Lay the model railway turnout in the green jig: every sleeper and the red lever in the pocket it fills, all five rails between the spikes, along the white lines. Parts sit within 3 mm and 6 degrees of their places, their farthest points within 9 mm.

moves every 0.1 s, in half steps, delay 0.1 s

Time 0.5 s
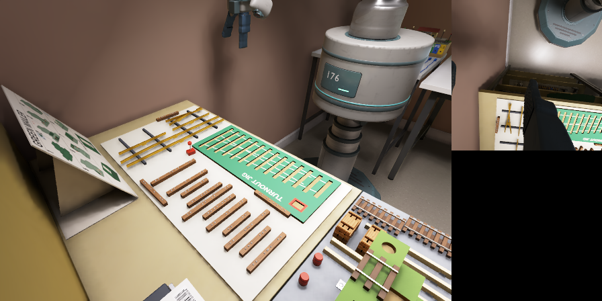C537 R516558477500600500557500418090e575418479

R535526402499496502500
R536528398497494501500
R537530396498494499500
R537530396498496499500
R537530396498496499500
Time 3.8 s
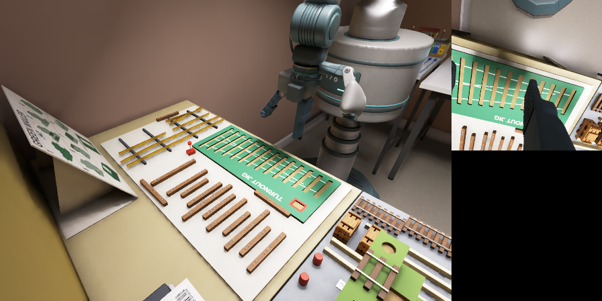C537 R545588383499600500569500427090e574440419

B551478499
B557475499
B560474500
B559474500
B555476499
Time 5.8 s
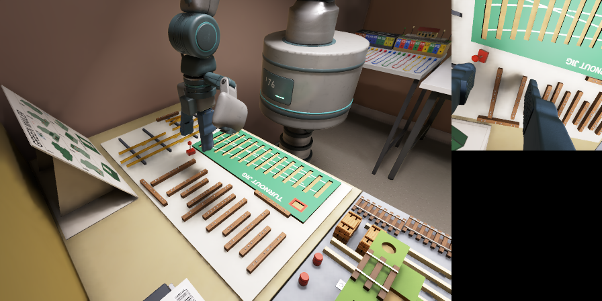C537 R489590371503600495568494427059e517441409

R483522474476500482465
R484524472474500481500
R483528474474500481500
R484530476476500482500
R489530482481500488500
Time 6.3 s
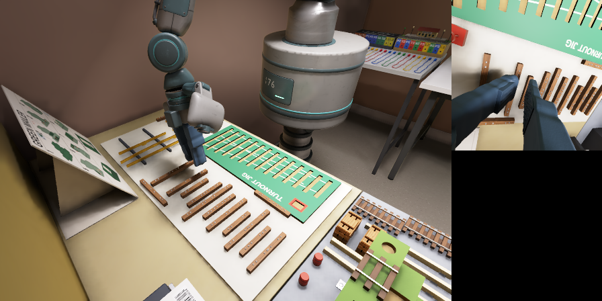C537 R484597365520595476565469431015e506450411

R493528489488500492500
R497516495
hold
hold
R501498503
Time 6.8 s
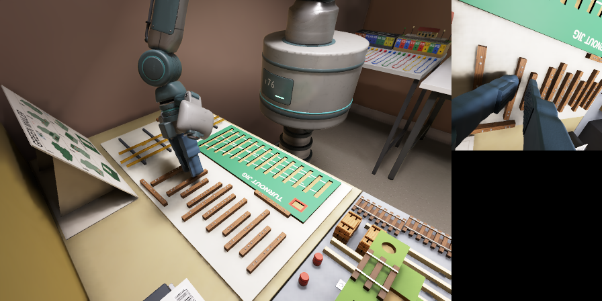C537 R483602362525592469563461433015e500458411

R501500503
R503512505
R503522505502502501500
R503528505
R501524503
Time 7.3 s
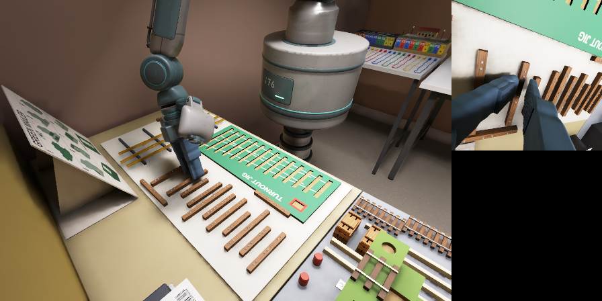C537 R483605363524592470563462432015e500460410

R501518503
R499510502
hold
R502506501498500499495
hold
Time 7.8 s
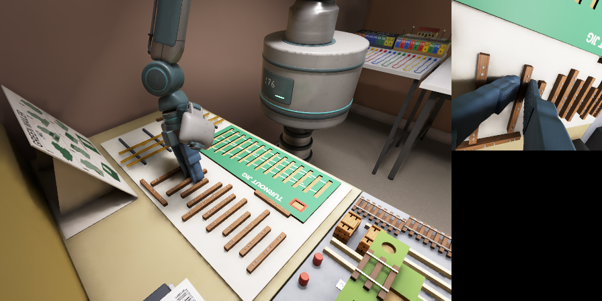C537 R483608363524593470563462432013e499462409

hold
hold
hold
hold
R502482501
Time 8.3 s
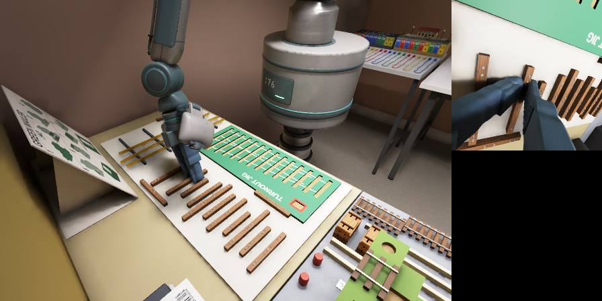C537 R483609363525592470562461432009e498463409

R505462504
R515450513
R528456530502500501500
R545470552
R558482569503500499500
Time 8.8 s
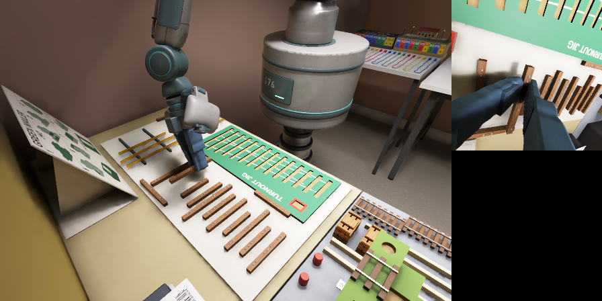C537 R486600367524592470563462432009e501455412

R568492578
R570498579503500499500
R569500580
R568500578503500499500
R565502573
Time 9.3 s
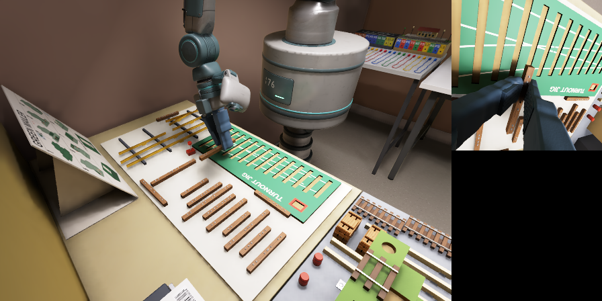C537 R504599387525593472562462431009e504446418

R557506564
R543512549503500499500
R529516534
R515512517
hold
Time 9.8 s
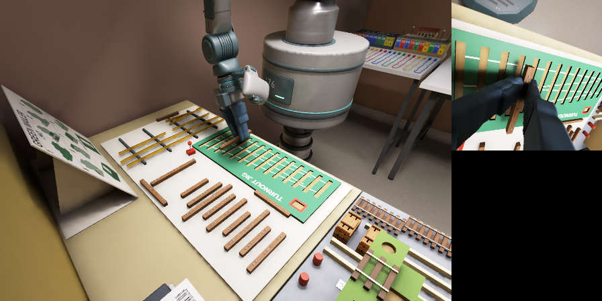C537 R515601400526593473562463431009e502446420

hold
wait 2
R502498501
hold
R503498499
hold
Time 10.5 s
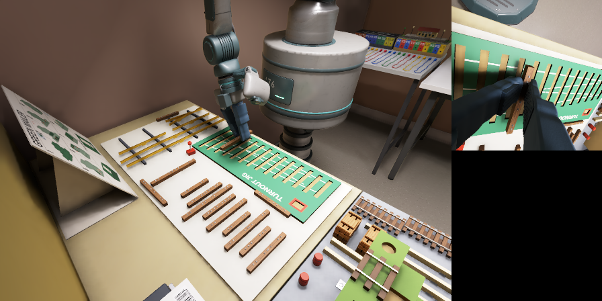C537 R515602400526593473562463431009e502447420

hold
hold
R505510506502498501500
R507520511504496499500
R508522509
R503514503
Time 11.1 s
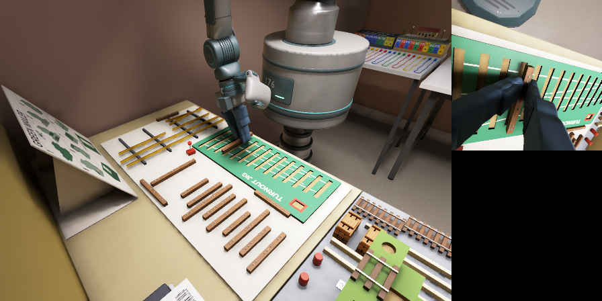C537 R516604401526593475563464431009e501449419

R501508503
R499504502
hold
R502500501
R500500500
hold
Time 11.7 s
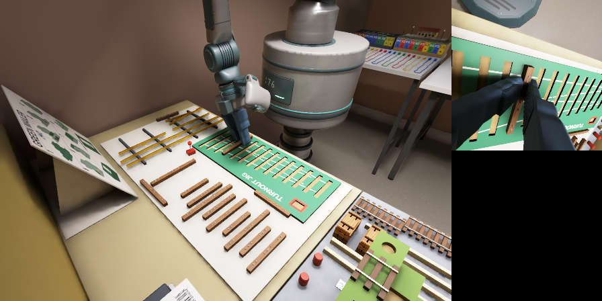C537 R516606401527593476563464431009e499451418

hold
hold
R500500500500500500504
hold
R502492501
R502478501
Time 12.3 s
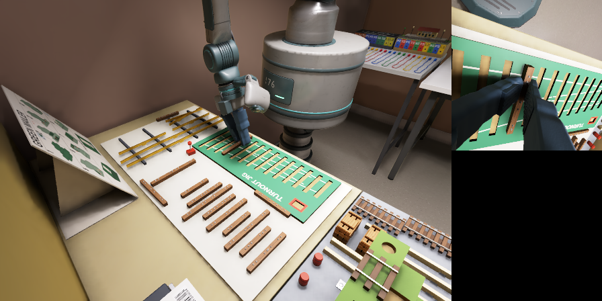C537 R516606401527593476563464431009e499451418

R503466490
R507464473
R510470447498500499507
R513482420
R514490404497500501500
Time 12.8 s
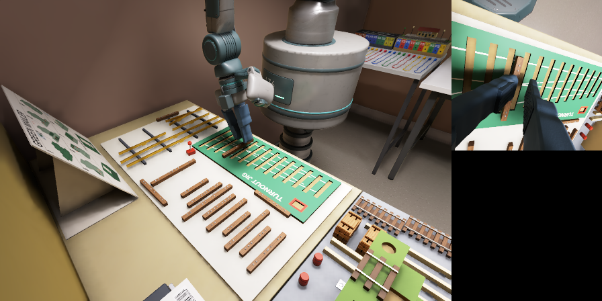C537 R517599393526593475563464431016e506445417

R515494400496500501500
R515496400
R512496401496500501500
R513496399
R512496401496500501500
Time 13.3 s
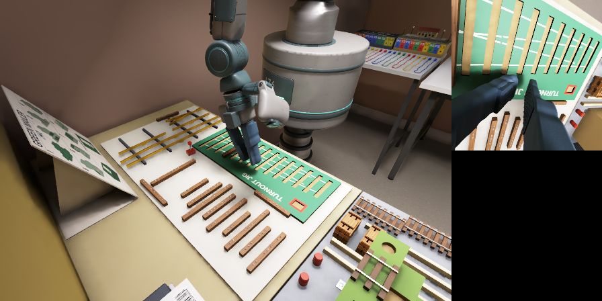C537 R520599367525593473563463432016e517446404

R512496401
R510496401496500501500
R511498405496500501500
R510504415
R507508431496500499500
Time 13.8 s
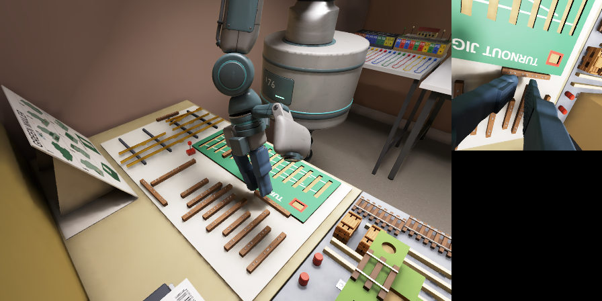C537 R523599341525593471563462433016e525451394

R504514453
R502514473
hold
R500498500497500501500
hold
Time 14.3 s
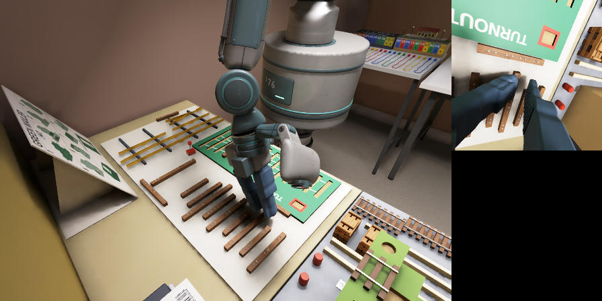C537 R524603332525592470563461433016e527458389

hold
R501498503
R501492511
R499482523
R495474542
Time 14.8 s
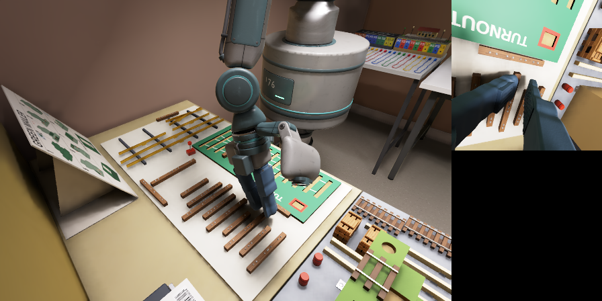C537 R524602333525592470564461433016e527457389

R493478563
R491488583500502500500
R489494595
R490498599
R491500602500500500500
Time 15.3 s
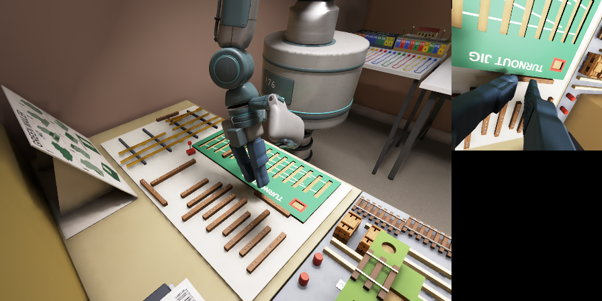C537 R521598352525592469563461433016e523449397

R489500601
R489498601500502500500
R489500601
R491500602
R490502598
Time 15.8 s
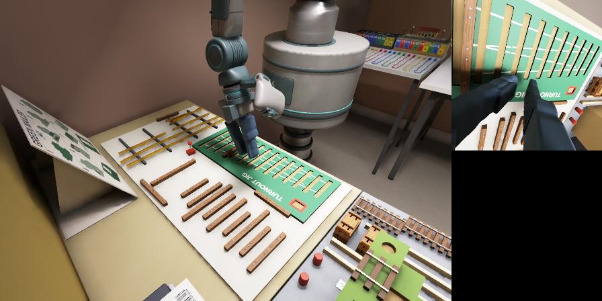C537 R518598378525592468562460432016e514445408

R491502589501500503500
R494506573
R495510555
R498512533
R500506515
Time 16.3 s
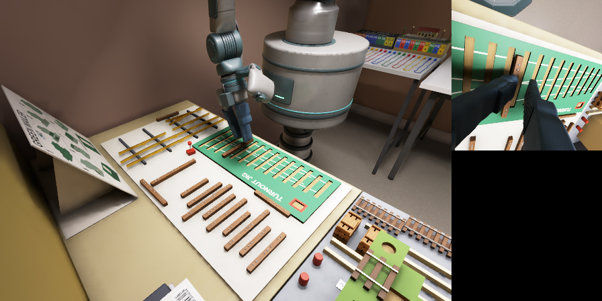C537 R516600396524592468562460433016e504445419

hold
R502498501500500500500
hold
hold
R503510503503500499500
R503520503504500499500
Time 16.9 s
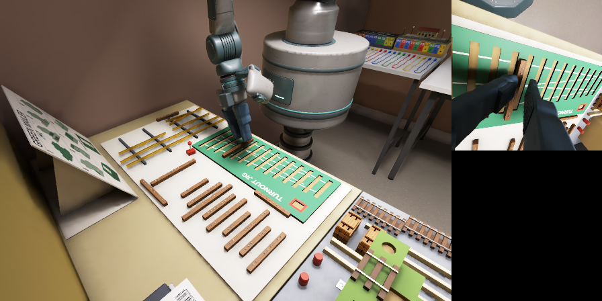C537 R516601397524592469562460432016e503446419

R503528503
R502526501
R501518503500500500500
R499506502
hold
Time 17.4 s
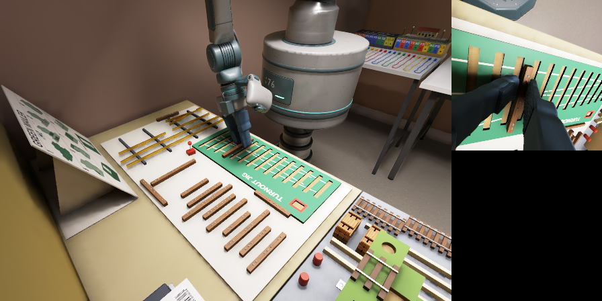C537 R516606398525592471562462432014e500451417

R502504501498500499495
hold
hold
hold
R502502501500500500497
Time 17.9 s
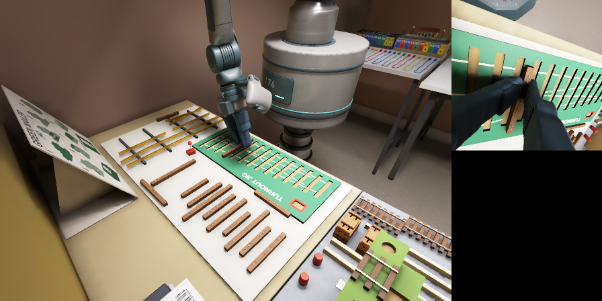C537 R516606398525592471562461432009e500452417

hold
hold
hold
R502480501
R501460503
